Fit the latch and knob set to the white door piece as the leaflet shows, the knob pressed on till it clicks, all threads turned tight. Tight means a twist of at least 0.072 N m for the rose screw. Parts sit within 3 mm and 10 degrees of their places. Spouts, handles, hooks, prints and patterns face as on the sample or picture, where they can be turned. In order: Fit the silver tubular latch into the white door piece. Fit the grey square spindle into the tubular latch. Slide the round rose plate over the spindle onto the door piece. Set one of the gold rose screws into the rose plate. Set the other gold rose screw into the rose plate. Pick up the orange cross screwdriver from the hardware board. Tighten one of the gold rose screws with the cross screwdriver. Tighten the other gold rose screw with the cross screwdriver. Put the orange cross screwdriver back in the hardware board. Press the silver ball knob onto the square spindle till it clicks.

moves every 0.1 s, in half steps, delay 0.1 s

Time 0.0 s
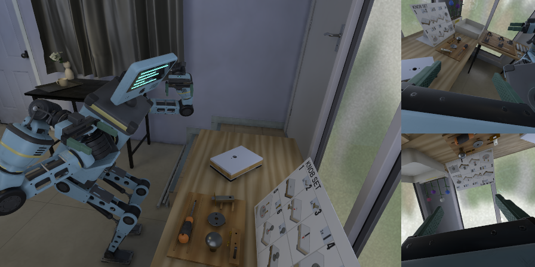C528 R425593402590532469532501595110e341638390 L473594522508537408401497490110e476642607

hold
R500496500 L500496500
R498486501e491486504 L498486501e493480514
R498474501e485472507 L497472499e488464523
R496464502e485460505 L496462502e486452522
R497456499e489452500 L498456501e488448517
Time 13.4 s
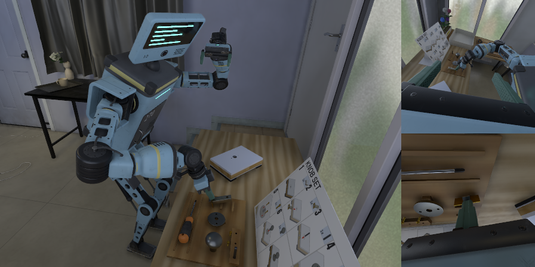C528 R512667422542591501496501600000e422602388 L513553513486537408401498514110e530596606

R502482499500500500540
R494478499500504500500
R486480498500506500500
R480480498500510500500
R480480498500510500500
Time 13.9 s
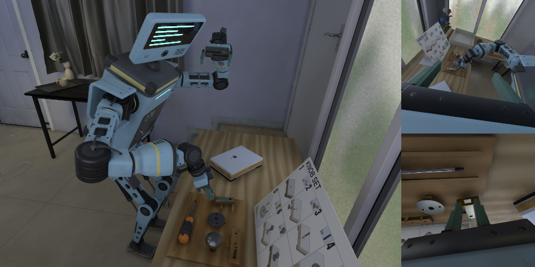C528 R511663421541591501498500600032e420601388 L513553512486537408401497514110e530596606

R489488499500506500500
hold
R499500498
hold
R500502500500500500494
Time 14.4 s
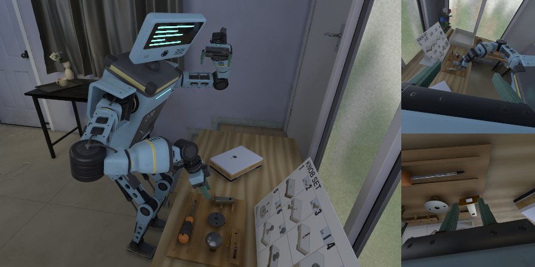C528 R508661421541591499503500600040e418600388 L513553512486537408401497514110e530596606

R506514501
R508528501
R511532501
R511530501
R508524501
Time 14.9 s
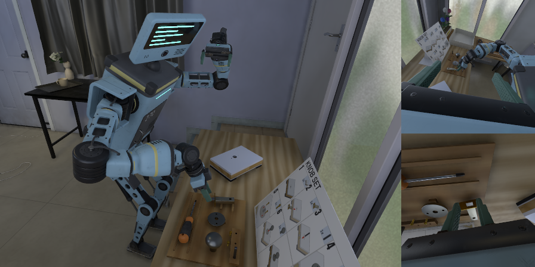C528 R510665421541591499503500600034e420602388 L513553512486537408401497514110e530596606

R506520501
R507514499
R510508500
hold
hold
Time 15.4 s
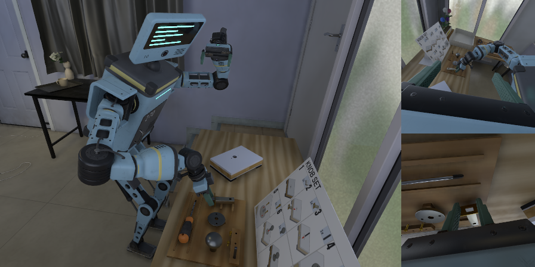C528 R513670421541591499503500600034e423604389 L513553512486537408401497514110e530596606

hold
R500502500500500500466
hold
R500500500
hold
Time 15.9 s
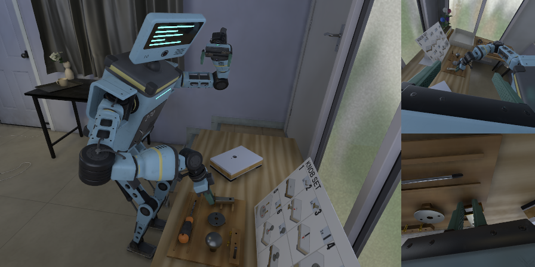C528 R513670421541591499503500600015e423604389 L513553512486537408401497514110e530596606

hold
hold
R500478500
R500454503
R501432517500504500500
R501424537500510500500
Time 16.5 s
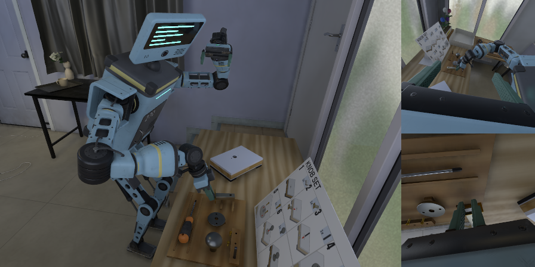C528 R513661422541591498504500600015e423602388 L513553512486537408401497514110e530596606

R501442566500520500500e546488507
R501468588500526500500
R502486600498528501500
R503494604500530500500
R502498603500530500500
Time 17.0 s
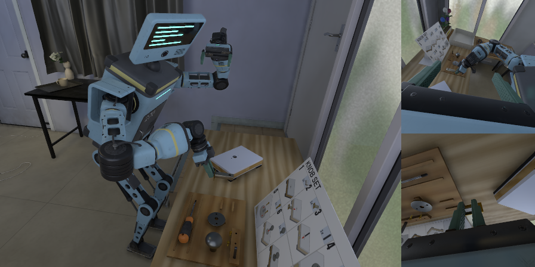C528 R513652443539591489525501597015e437602391 L513553512486537408401497514110e530596606

R500500604500530500500e607518558
R500500604500530500500e606516570
R500500604500528500500e601518581
R500502604501528502500e598506589
R500500604501530502500e595476596
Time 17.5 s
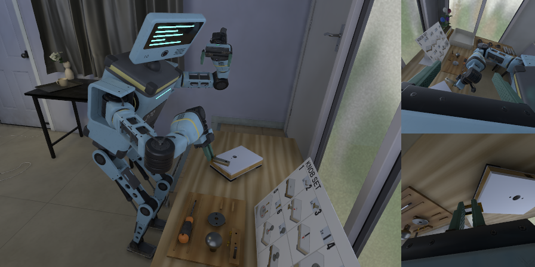C528 R513653475534591478553501585015e471608414 L513553512486537408401497514110e530596606

R500498604500530500500e589454603
R499498605500530500500e578442609
R499500602500528500500e564442610
R500500597502528499500e550440613
R499498580502522499500e533454591
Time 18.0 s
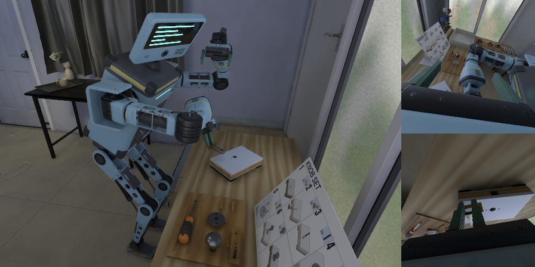C528 R514652503527591469575501567015e491593444 L513553512486537408401497514110e530596606

R499498557500516500500e518478562
R499500528
hold
hold
hold
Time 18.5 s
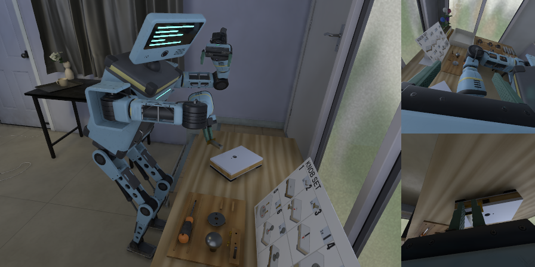C528 R514652510525591467579500561015e493590453 L513553512486537408401497514110e530596606

R508508514500502500500
R517516528
R523526543
R528534549502500499500
R524542540
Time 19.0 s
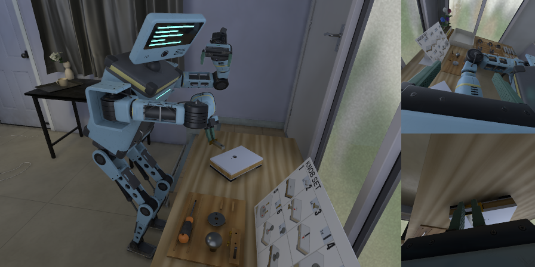C528 R519658519524591467580501560015e494594462 L513553512486537408401497514110e530596606

R517546525
R509544511
R503536500
R502520499
hold
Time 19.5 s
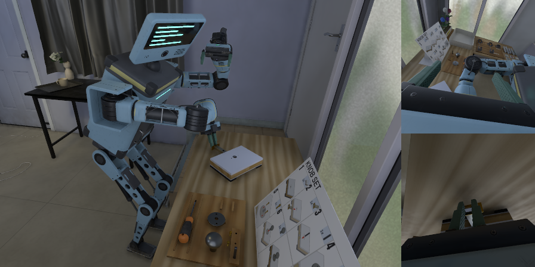C528 R521668522524591468580500560015e494600466 L513553512486537408401497514110e530596606

hold
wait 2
R504500492
R509500485
R512500483
R513500485
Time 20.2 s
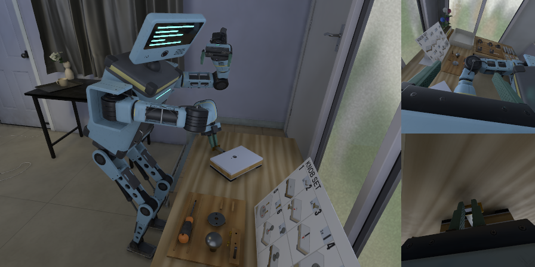C528 R522668520525591468580500560015e494600464 L513553512486537408401497514110e530596606

R508500491
hold
R500498500
hold
R502500499
R510500487
R519500475
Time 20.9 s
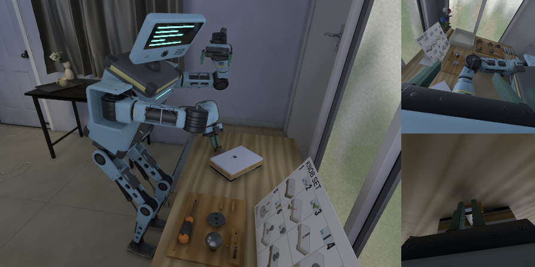C528 R524668518524591468580500560015e494600462 L513553512486537408401497514110e530596606

R527500466
R530500464
R527498466
R520498474
R515498480
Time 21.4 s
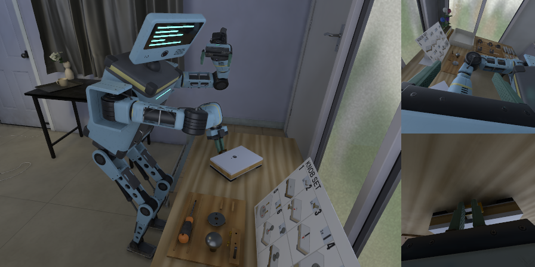C528 R531668509524592468580500560015e493599456 L513553512486537408401497514110e530596606

R513498485
R512498486
R511498489
hold
R503498498
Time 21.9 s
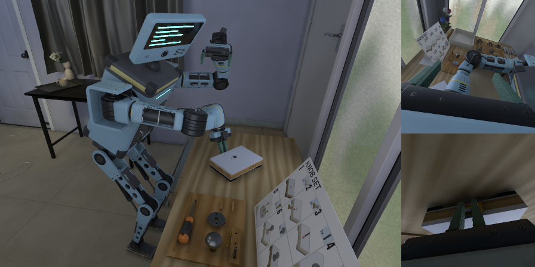C528 R534668505524592468580500560015e493599454 L513553512486537408401497514110e530596606

hold
hold
R500498500500500500515
hold
hold
hold
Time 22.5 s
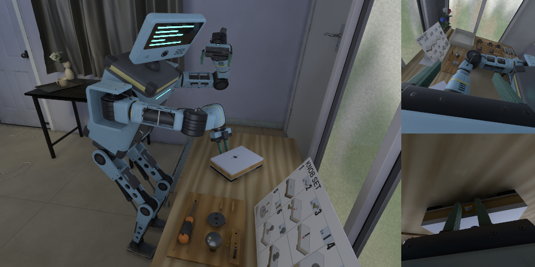C528 R534668505524592468580500560030e493599453 L513553512486537408401497514110e530596606

R498498501
R495484507
R490464510e502474503
R492440493500496500500
R497430467500494500504
R498446436500492500500
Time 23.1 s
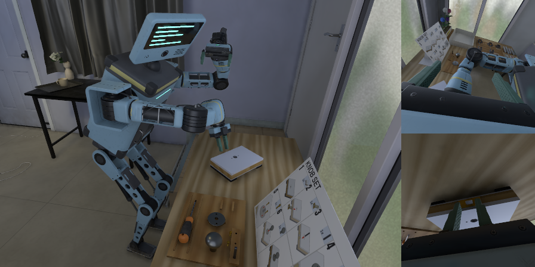C528 R533660505525591468579500561030e493593452 L513553512486537408401497514110e530596606

R497468408499488498500
R498488397499486498500
R498496397499486498500
R497500396499486498500e448486411
R497500396499486498500
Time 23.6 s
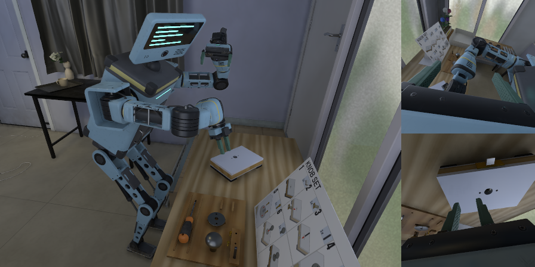C528 R532652479530591471571499571034e481586424 L513553512486537408401497514110e530596606

R498500397499486498500
R498500394498484497500
R497500396498484497500e427492430
R497500396499486498500
R498498397499486498500
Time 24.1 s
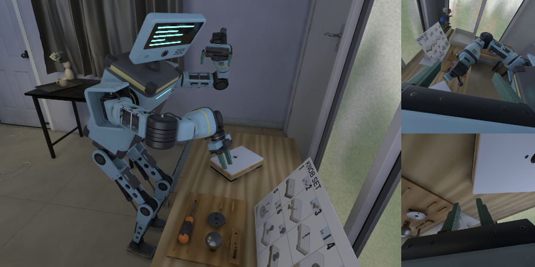C528 R531652450536590475560499580034e462585404 L513553512486537408401498514110e530596607

R497502398499486498500
R497500396499486498500
R497500396499486498500e432502465
R497500396498486497500e434496471
R498498397498486497500
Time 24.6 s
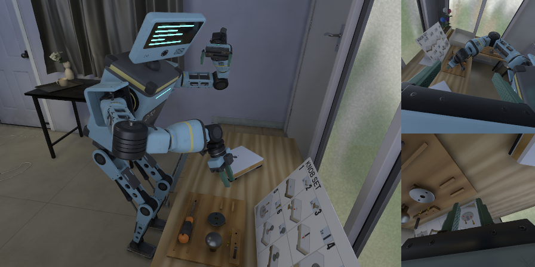C528 R530652421540589479548499588034e442586393 L513553512486537408401497514110e530596606

R498498397499486498500
R497502398499486498500
R498500397498484497500
R497500396498484497500
R497498396499486498500
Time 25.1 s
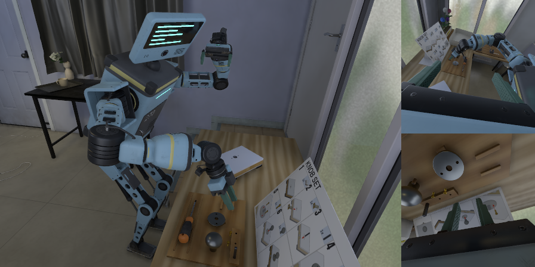C528 R529652392545588484535499594034e429588389 L513553512486537408401497514110e530596606

R498498397499486498500
R498500400498484497500e493504498
R499500404498486497500e503500500
R498498423499490498500
R498498446499492498500
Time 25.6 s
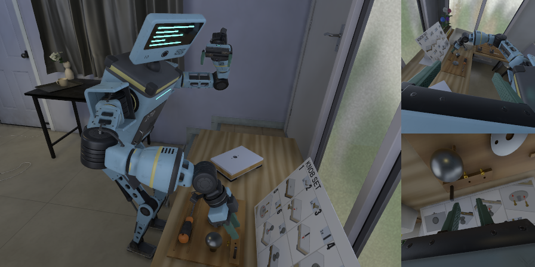C528 R528652365548587489523500597034e428589389 L513553512486537408401497514110e530596606

R498502471499494498500
R501500492
hold
hold
R500518503500508500490
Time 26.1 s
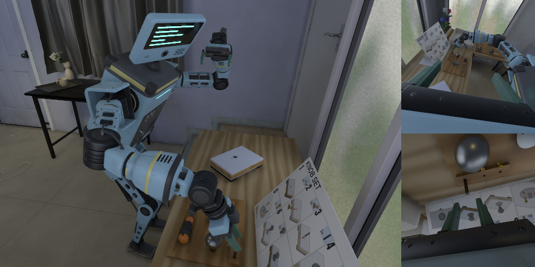C528 R528652360549587490520500598034e429590389 L513553512486537408401497514110e530596606

R500538503500514500500
R500544503
R500540500
R499528498498502501500
R500514500
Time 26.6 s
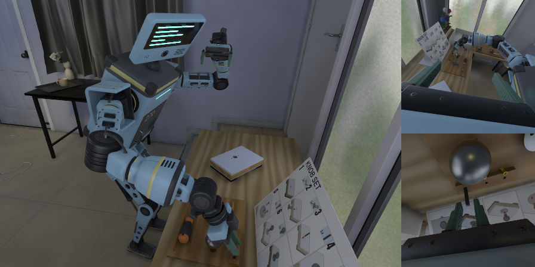C528 R527661360548587487526500597024e430593389 L513553512486537408401497514110e530596606

R501504502500500500500
hold
hold
R500498500500500500476
hold
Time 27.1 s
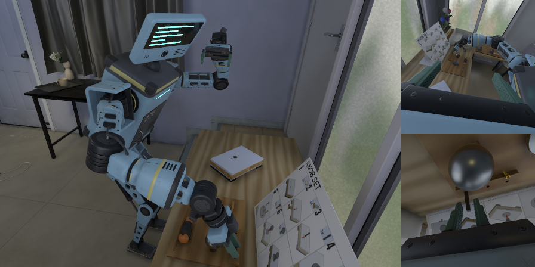C528 R528662360548587487526500596021e430593389 L513553512486537408401497514110e530596606

hold
hold
hold
hold
R500478500
R501454504500498500500
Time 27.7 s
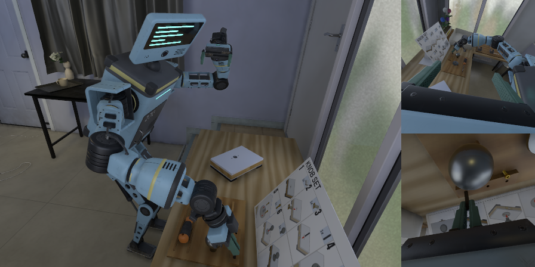C528 R528660360548587487526500596007e430593389 L513553512486537408401497514110e530596606

R503440526500494500500
R506438553500490500500
R510454581500484500500
R515476600500480500500e500484500
R516490607500478500500e507484502
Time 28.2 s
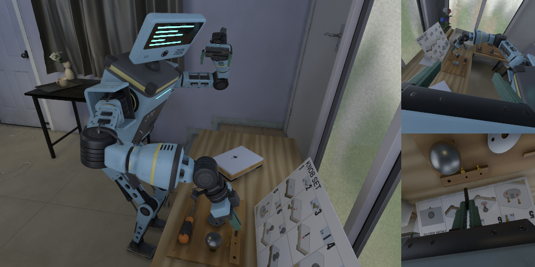C528 R530647377549587492515501599007e427588388 L513553512486537408401497514110e530596606

R515496610501478502500
R515498610501478502500
R515500610500478500500
R514498609500478500500
R514498609503478500500e536490510
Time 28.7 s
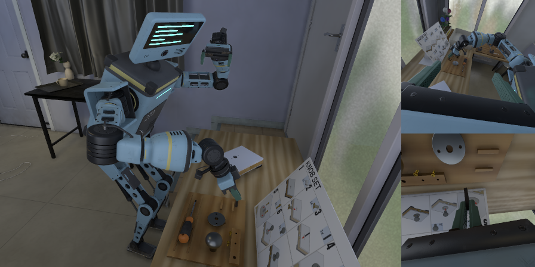C528 R534646407550587502494501600007e433587390 L513553512486537408401497514110e530596606

R514496609503478500500
R514496609500478500500
R515496610500478500500
R514498609500478500500
R514498609500478500500e557492527
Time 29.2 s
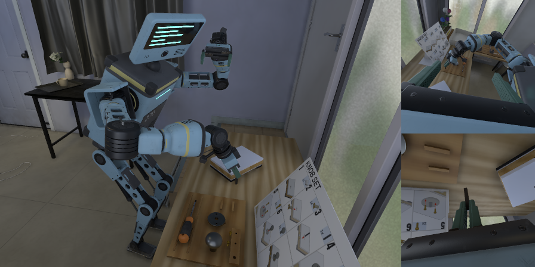C528 R538646434548587512475500597007e443585393 L513553512486537408401497514110e530596606

R512498610500478500500e556488530
R512498610500478500500e561492536
R514496609502478499500e562498540
R513498607503478500500e558496541
R514496606502480499500
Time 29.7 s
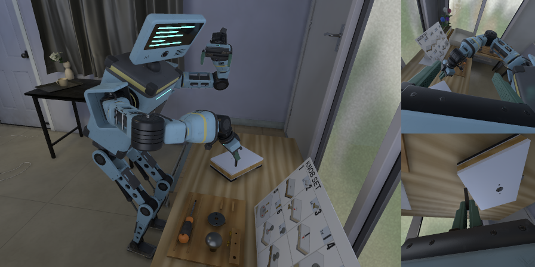C528 R542645464545587522456500590007e459583402 L513553512486537408401497514110e530596606

R513500607500480500500
R513502601500480500500
R509510577500484500500
R505516545500490500500
R502512519
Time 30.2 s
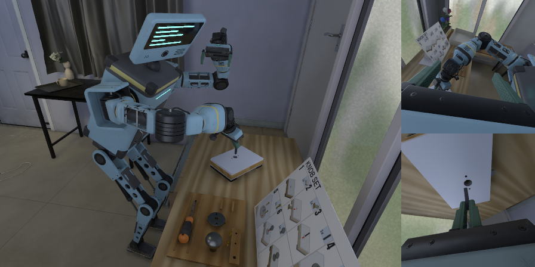C528 R546647490540587529441500580007e475585417 L513553512486537408401497514110e530596606

hold
R500500500
hold
R500502500
R500512497
R500524497
R499528498e500508500
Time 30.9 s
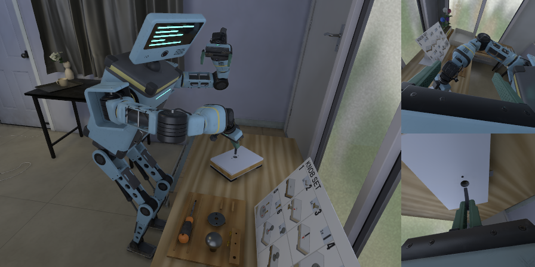C528 R546649491539587530440500580007e476587417 L513553512486537408401497514110e530596606

R500526500
R500514500
hold
hold
hold
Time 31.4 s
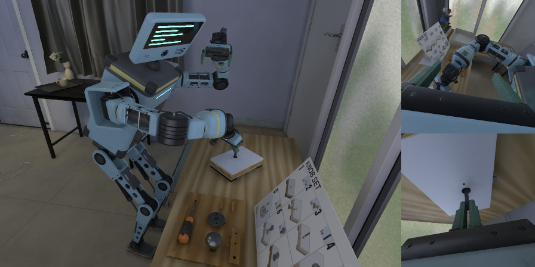C528 R546654491540587530440500580007e476588417 L513553512486537408401497514110e530596606

hold
R500502500
R500508500
R500512500
R500510500
R500510500
R500512500
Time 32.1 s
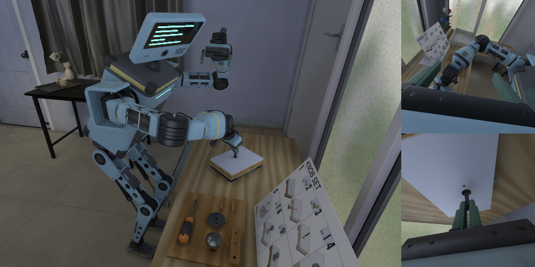C528 R546656491540587530440500580007e476589418 L513553512486537408401497514110e530596606

R500512500
R500510500
R500510500
R500510500
R500512500
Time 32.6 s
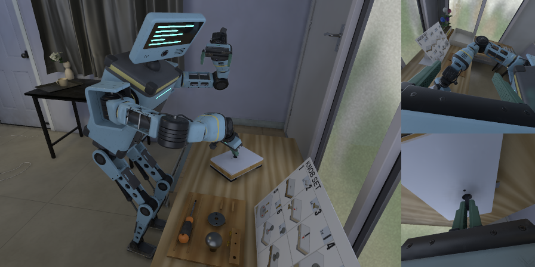C528 R546659491540587530440500580007e476591418 L513553512486537408401497514110e530596606

R500512500
R500508500
R500504500
hold
R500504500500500500500
R500500500
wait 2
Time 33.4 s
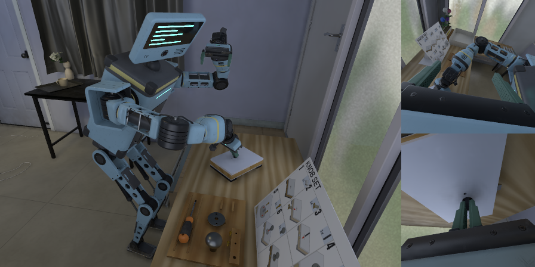C528 R546660491540587530440500580007e476592418 L513553512486537408401497514110e530596606

hold
hold
hold
R500500500500500500513
hold
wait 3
